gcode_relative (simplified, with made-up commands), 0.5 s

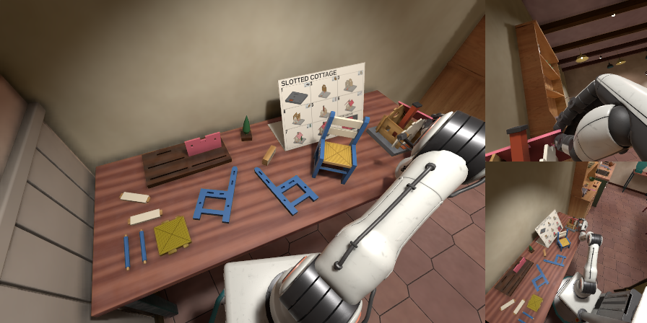R 591 -660 169, 85 -43 -30, -14 -74 65, 0, tips 21 56 176, 33 75 178, 9 76 177, -14 61 79, -31 59 72. Base. Camera 17 146 726, 63 -6 -78, -10 -99 0

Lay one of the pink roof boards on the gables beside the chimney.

G91 G1 X1.3 Y2.3 Z-4.3 A0.8 B-1.7 C-2.0 S0.1
